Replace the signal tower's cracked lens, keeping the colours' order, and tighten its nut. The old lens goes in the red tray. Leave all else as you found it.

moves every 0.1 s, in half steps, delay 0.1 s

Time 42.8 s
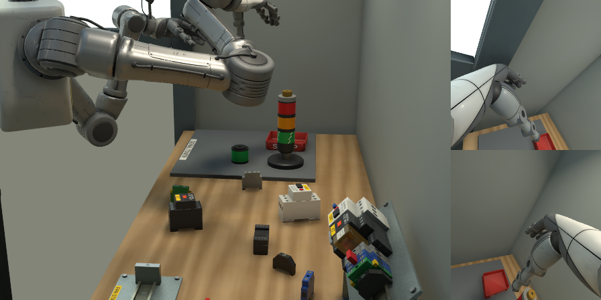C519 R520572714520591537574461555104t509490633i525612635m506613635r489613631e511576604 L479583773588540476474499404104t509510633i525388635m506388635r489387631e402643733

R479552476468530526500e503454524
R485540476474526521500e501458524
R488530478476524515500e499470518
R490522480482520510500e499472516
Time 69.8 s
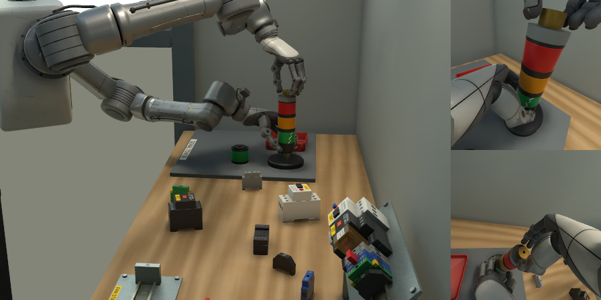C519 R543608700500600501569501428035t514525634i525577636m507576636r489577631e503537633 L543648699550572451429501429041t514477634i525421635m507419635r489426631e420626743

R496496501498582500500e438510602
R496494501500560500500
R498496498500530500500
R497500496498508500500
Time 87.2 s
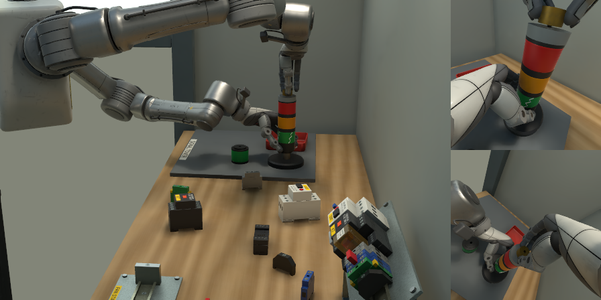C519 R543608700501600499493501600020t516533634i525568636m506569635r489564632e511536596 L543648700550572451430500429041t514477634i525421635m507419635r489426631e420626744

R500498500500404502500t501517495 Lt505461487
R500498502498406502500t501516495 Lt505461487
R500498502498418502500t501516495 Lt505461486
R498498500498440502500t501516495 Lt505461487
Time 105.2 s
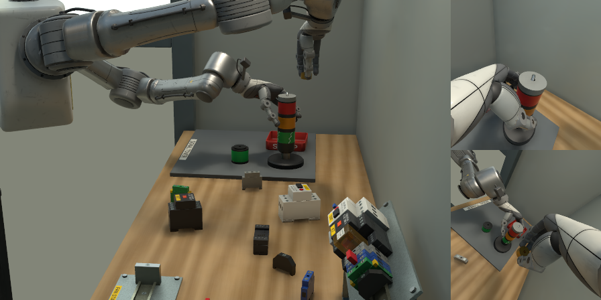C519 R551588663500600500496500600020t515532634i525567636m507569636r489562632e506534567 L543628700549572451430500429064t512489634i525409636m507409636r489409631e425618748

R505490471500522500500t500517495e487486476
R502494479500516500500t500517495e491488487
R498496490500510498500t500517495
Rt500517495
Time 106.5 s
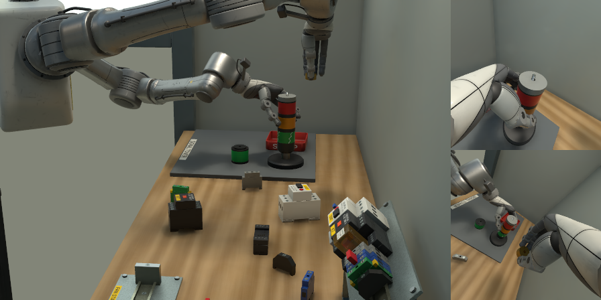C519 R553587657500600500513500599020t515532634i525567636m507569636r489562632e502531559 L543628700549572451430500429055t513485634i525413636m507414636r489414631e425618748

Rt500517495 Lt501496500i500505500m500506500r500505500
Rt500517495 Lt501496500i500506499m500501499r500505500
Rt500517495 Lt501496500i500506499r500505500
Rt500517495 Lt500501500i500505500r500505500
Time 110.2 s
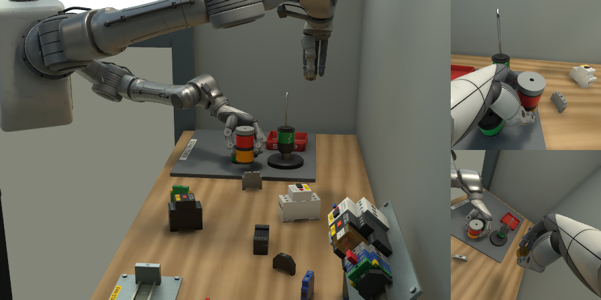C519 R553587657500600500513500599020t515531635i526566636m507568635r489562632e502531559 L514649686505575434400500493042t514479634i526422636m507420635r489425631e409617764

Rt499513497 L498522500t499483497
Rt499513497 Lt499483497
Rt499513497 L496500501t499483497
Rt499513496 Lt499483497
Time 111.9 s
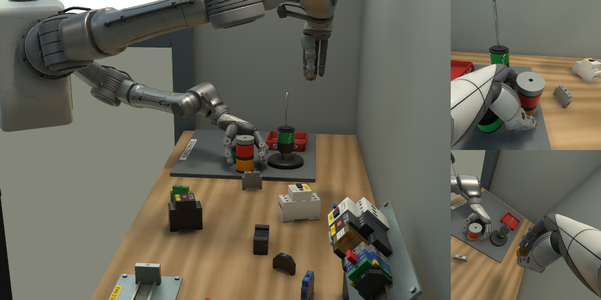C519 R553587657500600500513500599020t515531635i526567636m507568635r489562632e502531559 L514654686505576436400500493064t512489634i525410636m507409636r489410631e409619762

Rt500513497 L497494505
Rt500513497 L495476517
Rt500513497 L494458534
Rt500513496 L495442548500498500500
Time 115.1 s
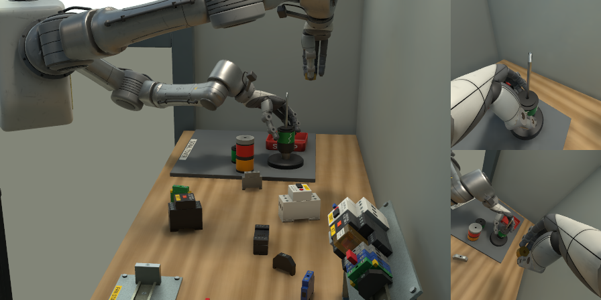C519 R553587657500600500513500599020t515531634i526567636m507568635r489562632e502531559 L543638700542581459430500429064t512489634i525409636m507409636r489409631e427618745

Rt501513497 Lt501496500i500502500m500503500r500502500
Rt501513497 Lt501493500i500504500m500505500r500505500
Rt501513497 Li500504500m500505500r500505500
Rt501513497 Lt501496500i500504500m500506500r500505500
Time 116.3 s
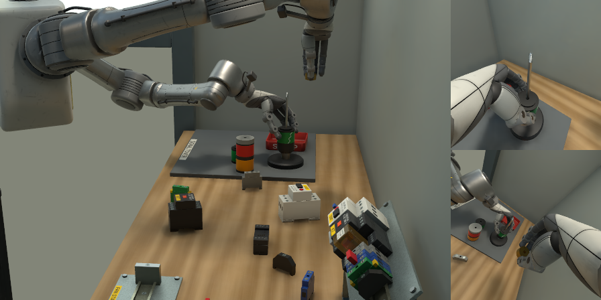C519 R553587657500600500513500599020t515531634i526567636m507568635r489562632e502531559 L543638700542581459430500429045t513481634i525421636m507419635r489425631e427618745

Rt501513497 L496490501t501483497i499510498m500507499
Rt501513497 L496468501t501483497i499510498r500501500e512482508
Rt501513496 L498442500t501484497m500508498e518470511
Rt501513496 L498418500t501484497e524462510
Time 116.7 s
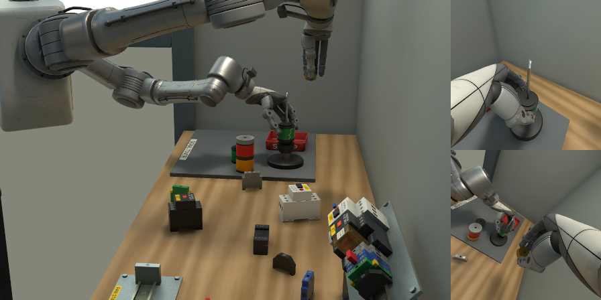C519 R553587657500600500513500599020t515531634i526567636m507568635r489562632e502531559 L543634700542581459430500429043t514479634i525421635m507419636r489426632e428617746

Rt501513496 L496404501t501484497e529456511
Rt501513497 L496398501t501483497e531452510
Rt501513497 L498398500t501484497r500503499e530450506
Rt501513497 L498398500t501483497e530444506
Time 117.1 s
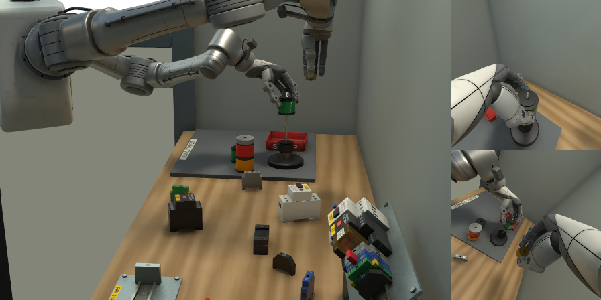C519 R553587657500600500513500599020t515531634i526567636m507568635r489562632e502531559 L543616700542581459430500429043t514479634i525422635m507420635r489426632e433608748

Rt501513497 L499410515500504500500t501483497
Rt501513497 L502444551500516500500t501483497
Rt501513497 L507484580500526500500t501483497
Rt501513496 L509532588500530500500t501483497r500501500
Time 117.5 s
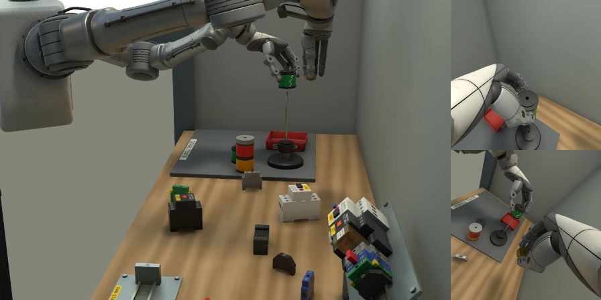C519 R553587656500600500513500599020t515531634i526567636m507568635r489562632e502531559 L543598706538581456424500435043t514480634i525422635m507420635r489427631e436597753

Rt501513496 L507568578502530500500t501483497
Rt501513496 L504588564502530500500t501483497
Rt501513497 L504596554502528500500t500483497
Rt501513497 L504598552502526500500t500483497e480512512
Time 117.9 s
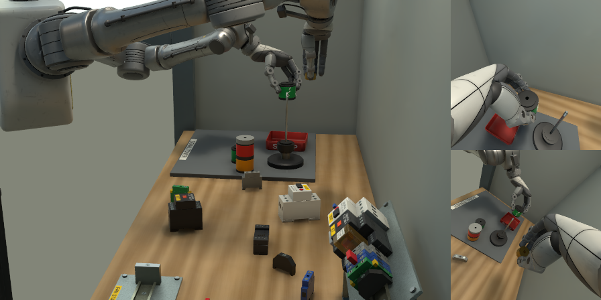C519 R553587657500600500513500599020t515531634i526567636m507568635r489562632e502531559 L545613722526582449411500454043t514480634i525422635m507420635r489427631e428599762

Rt501513497 L504598550500526500500t500483497e489504508
Rt501513497 L502594551500524500500t500483496
Rt501513497 L502582544502522500500t500483496
Rt501513497 L500560533502516500500t500483497
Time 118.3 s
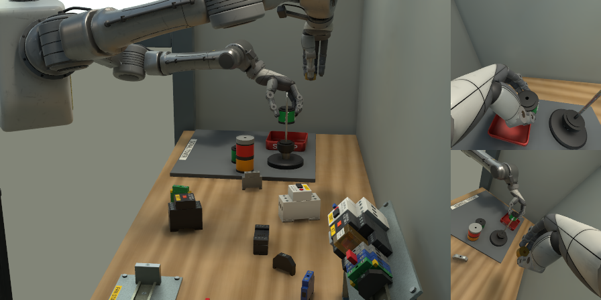C519 R553587657500600500513500599020t515531634i526567636m507568635r489562632e502531558 L546632731517582446405500470043t514480634i525422635m507420635r489427631e425600764

Rt501513497 L499534518502508500500t500483497
Rt501513496 L498514509t500483497
Rt501513496 Lt500483497
Rt501513496 L496498499500500500500t500483497
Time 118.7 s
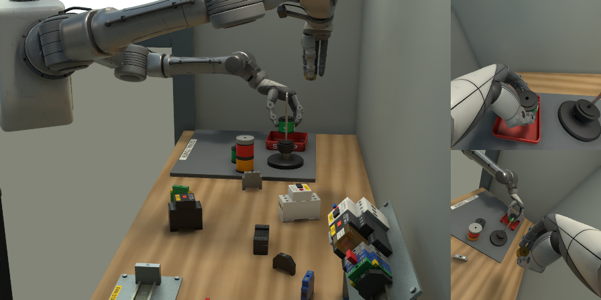C519 R553587657500600500513500599020t515531634i526567636m507568635r489562632e502531558 L547641736512583445402500478043t514480634i525422635m507420635r489427631e426601763

Rt501513497 Lt500483497
Rt501513497 Lt500483497
Rt501513497 L498504500t500483497
Rt501513497 L499520504t500483497
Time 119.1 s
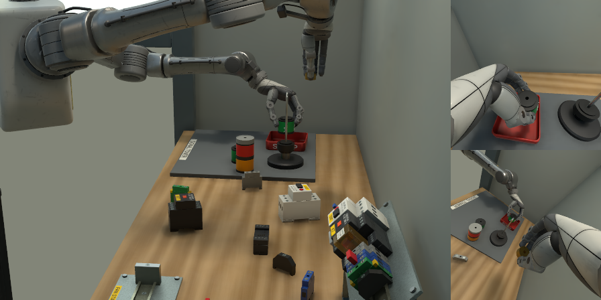C519 R553587657500600500513500599020t515531634i526567636m507568635r489562632e502531559 L546641736512583445402500478043t514480634i525422635m507420635r489427631e426601763

Rt501513497 L501536506502500500500t500483497
Rt501513497 L501542506t500483497
Rt501513496 L499538504t500483497
Rt501513496 L496528501t500483497
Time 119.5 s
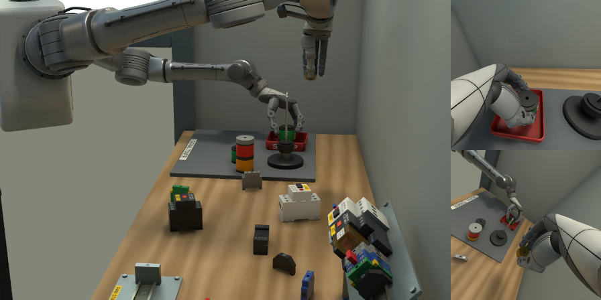C519 R553587657500600500513500599020t515531634i526567636m507568635r489562632e502531558 L547648737512583446402500478043t514480634i525422635m507420635r489427631e427603760

Rt501513497 L496516501t500483497
Rt501513497 Lt500483497
Rt501513497 Lt500483497
Rt501513497 Lt500483497
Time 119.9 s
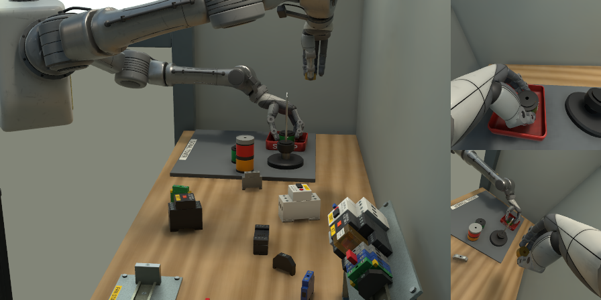C519 R553587657500600500513500599020t515531634i526567636m507568635r489562632e502531558 L547653737512583446402500478043t514480634i525422635m507420635r489427631e427605759

Rt501513497 Lt500483497
Rt501513496 Lt500489498i499506499m500505499
Rt501513496 L498498498t500497500i500501500m500501500r500501500
Rt501513496 Lt500501500i500499500m500499500r500499500
Rt501513497
Rt501513497 Li500499500m500499500r500498500
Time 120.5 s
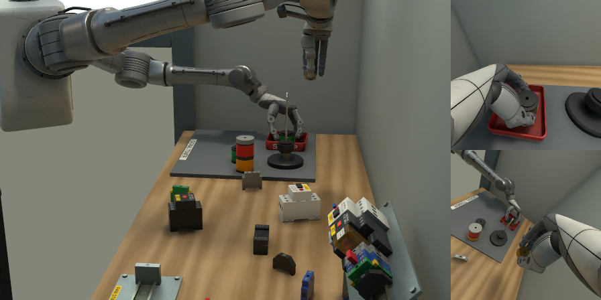C519 R553587657500600500513500599020t515531634i526567636m507568635r489562632e502531559 L547653737512583446402500478046t513482634i525421635m507419636r489427631e427605758

Lt500501500i500499500m500499500r500498500
Lt499503500i500496500m500496500r500496500
L496498501t499506500i500493500m500494500r500492500
Lt499503500r500490500
Lr500491500
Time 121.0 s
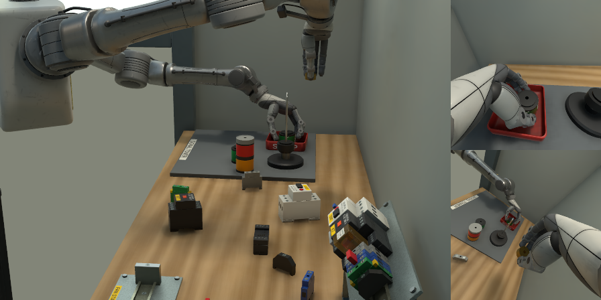C519 R553587657500600500513500599020t515531634i526567636m507568635r489562632e502531559 L547653737512583446402500478053t513485634i525416635m507415636r489421631e427605758

L496492499
L496472499
L496452503
L496440509
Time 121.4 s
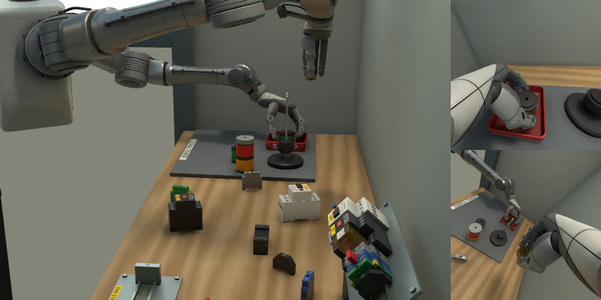C519 R553587657500600500513500599020t515531634i526567636m507568635r489562632e502531558 L547651737512583446402500478057t513486634i525413635m507412636r489413631e427604759

L485438509498498500500
L460448502496488499500e460498536
L435468488495478497500
L418490467493472495500
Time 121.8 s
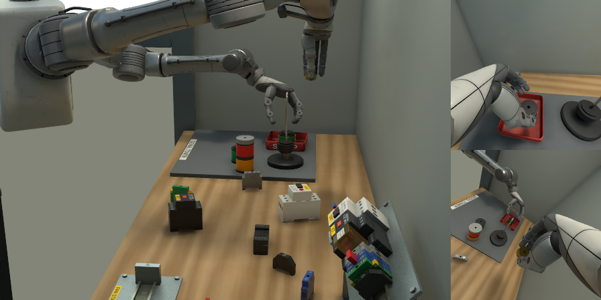C519 R553587657500600500513500599020t515531634i526567636m507568635r489562632e502531558 L544639738515583446403500474057t513486634i525413635m507412636r489412631e422601766

L411506452489470496500
L412514444489470496500
L412514444491470494500
L412514444491468494500
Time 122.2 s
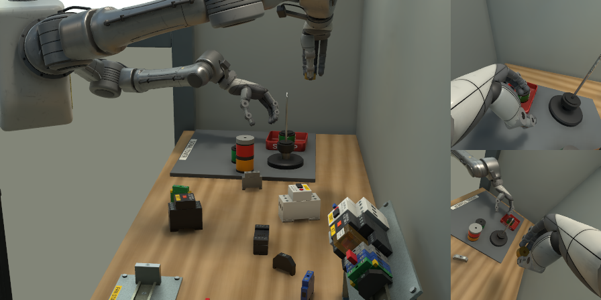C519 R553587657500600500513500599020t515531634i526567636m507568635r489562632e502531558 L526638730530579447412502453057t513486634i525413635m507412636r489412631e404617767

L414512445489468496500
L421512448491472496500
L430510456493476497500e453556448
L449508467494482499500e468538463
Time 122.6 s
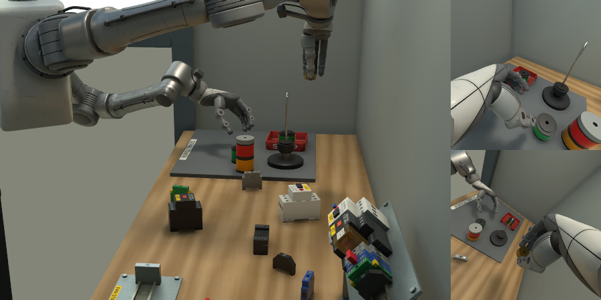C519 R553587657500600500513500599020t515531634i526567636m507568635r489562632e503531559 L509640718546574451426502433057t513486634i525413635m507412636r489412631e388636756

L470506479496490499500
L486504490498496500500
hold
hold
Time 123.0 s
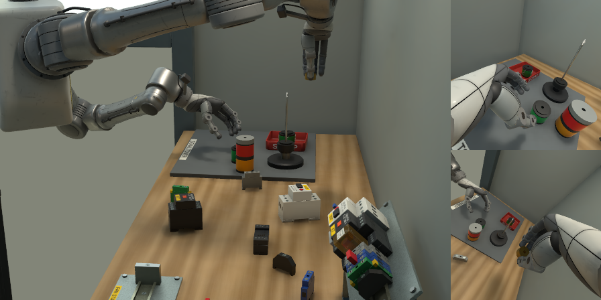C519 R553587657500600500513500599020t515531634i526567636m507568635r489562632e503531559 L502641714551572453432500426057t513486634i525413635m507412636r489412631e383641750

L498498498
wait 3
L498500498
hold
hold
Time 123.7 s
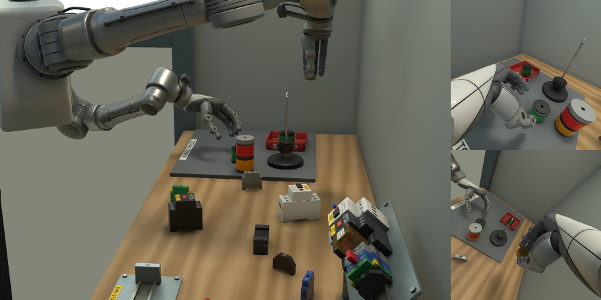C519 R553587657500600500513500599020t515531634i526567636m507568635r489562632e503531559 L501642713551572453432500426057t513486634i525413635m507412636r489412631e383642749

L510514488
L522530477t500503500i500496500m500497500r500496500
L527540470
L528542468
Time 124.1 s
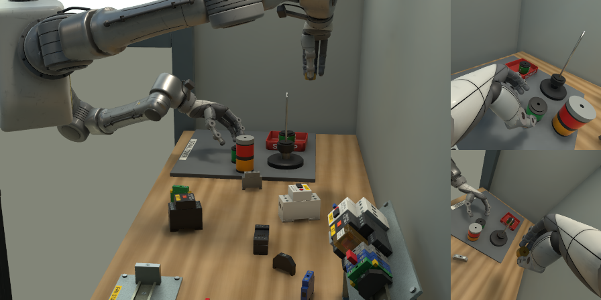C519 R553587657500600500513500599020t515531634i526567636m507568635r489562632e503531559 L505646710551572453432500426061t512487634i525411635m507411636r489410631e385643746

L524536475
L517526482
L508514490
hold
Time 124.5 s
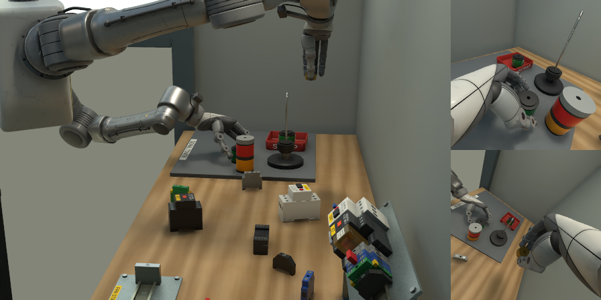C519 R553587657500600500513500599020t515531634i526567636m507568635r489562632e503531559 L510654704551572453432500427063t512489634i525409635m507409636r489409631e388646740

hold
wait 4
L496496503
hold
hold
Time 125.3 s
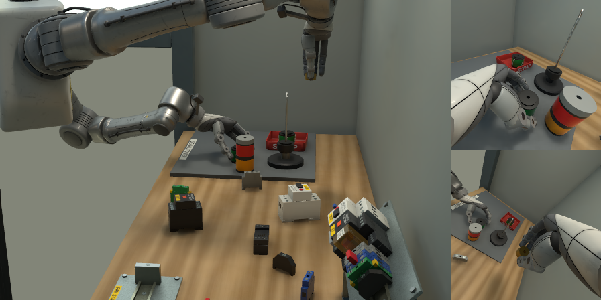C519 R553587657500600500513500599020t515531634i526567636m507568635r489562632e503531559 L510654705551572453432500426063t512489634i525409635m507409636r489409631e388646739

hold
Lt501495500i500504500m500504500r500503500
Lt501494500i500505500m500505500r500505500
Li500505500m500505500r500505500
Lt501496500i500505500m500505500r500505500
Lt501497500i500505500m500506500r500505500
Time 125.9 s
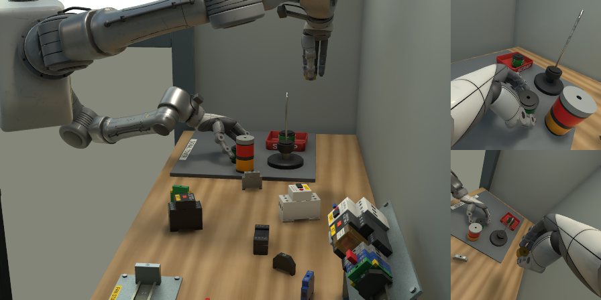C519 R553587657500600500513500599020t515531634i526567636m507568635r489562632e503531559 L510654705551572453432500426055t513484634i525413635m507413636r489412631e388646739

Lt501497500i500505500m500506500r500505500
Lt501497500i500505500m500502500r500505500
Lt500501500i500505500m500500499r500505500
Lt500499500i499500500m500502499r500506500
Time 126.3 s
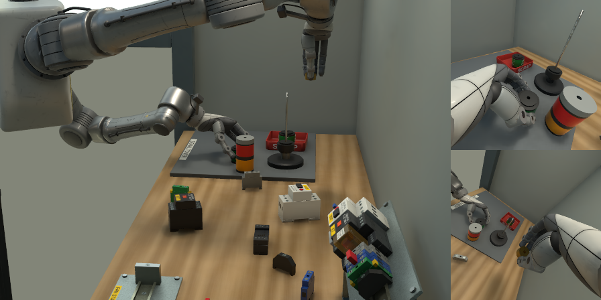C519 R553587657500600500513500599020t515531634i526567636m507568635r489562632e503531559 L510654705551572453432500426046t513482634i525419635m507419636r489418632e388646739

Lt500492499i499503499m499504499
Lt501485498i499506499m499505499
Lt501482497i499509499m500506499
L498488500t501483497e508492511
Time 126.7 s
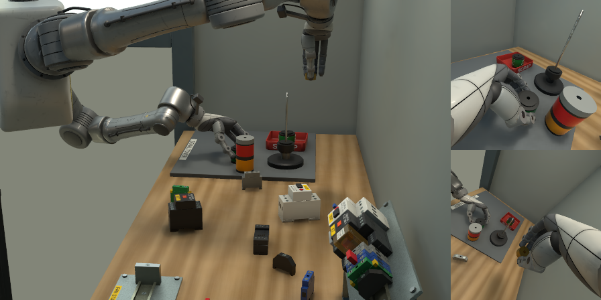C519 R553587657500600500513500599020t515531634i526567636m507568635r489562632e503531559 L510654705551572453432500426044t513481634i525421635m506420635r489425632e388646739

L498466500t501482497i499510498m500507499r500502500
L504440499500502500500t501483497
L514420497t501483497
L522408498t501482497i500509498r500503499e564466516
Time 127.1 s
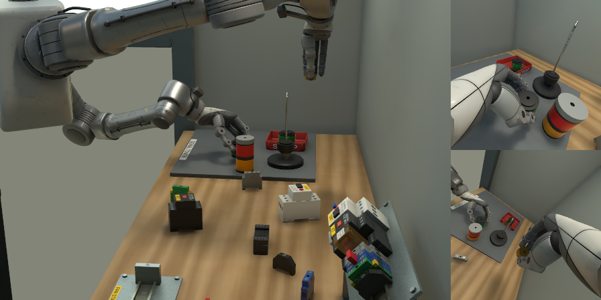C519 R553587657500600500513500599020t515531634i526567636m507568635r489562632e503531559 L511647704551572453432500427043t514480634i525422635m506420636r489425632e391644741

L530404496t501482497e574458516
L534402496502502502500t501482496r500503499e578452511
L534400496t501482496e579448507
L533402494t501482496e576446506
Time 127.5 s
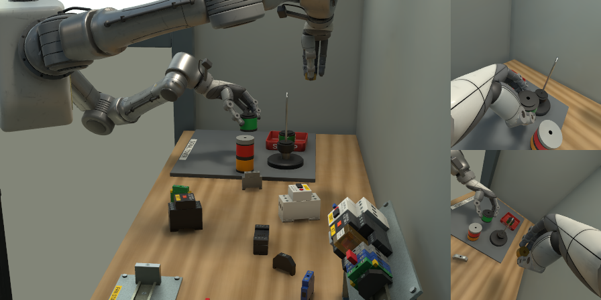C519 R553587657500600500513500599020t515531634i526567636m507568635r489562632e503531559 L518627704550573453431500427043t514480634i525422635m506420636r489426631e406635744

L533402494500502502500t500482497m500507498
L538406495t500482497
L544416496502502500500t500482497
L553440492t500482497r500502500
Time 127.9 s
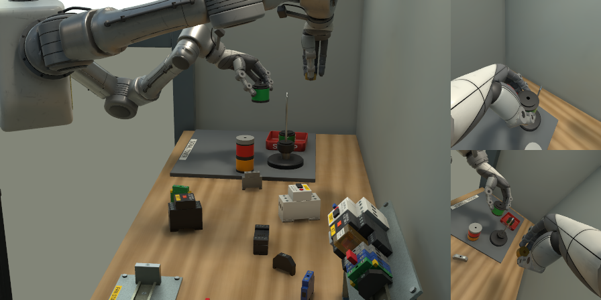C519 R553587657500600500513500599020t515531634i526567636m507568635r489562632e502531559 L526606702548574453431499428043t513480634i525422635m507421635r489426631e423623745

L562470492t500482497
L558492493500500500500t500482497
L542502494t500482497e522478490
L524502497t500482497i499508499r500501499
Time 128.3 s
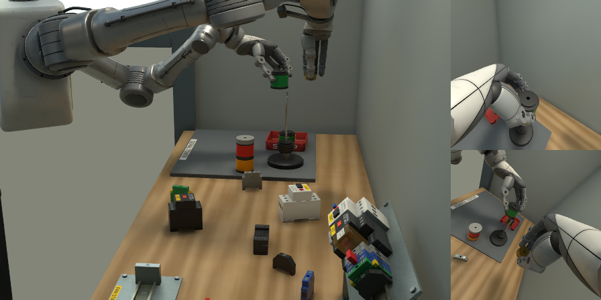C519 R553587657500600500513500599020t515531634i526567636m507568635r489562632e502531559 L539598700547574453430499429043t513481634i525422635m507421635r489426632e434613741

Lt500482497
Lt500482497r500502499
L496500501t500482496i499508498r500501500
Lt500482496
